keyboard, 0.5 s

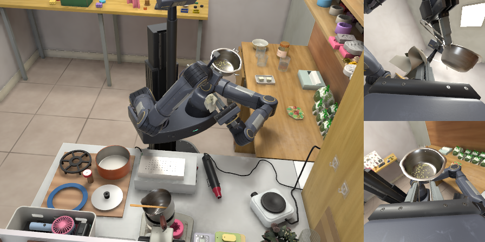R 163 722 1178, 42 42 81, 79 27 -55, 33. L 168 836 1161, -62 -61 50, 79 -51 35, 2. Base. Camera 1165, 2 65 76, 100 -3 0

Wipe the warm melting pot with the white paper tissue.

R> w1 x12 L> z3
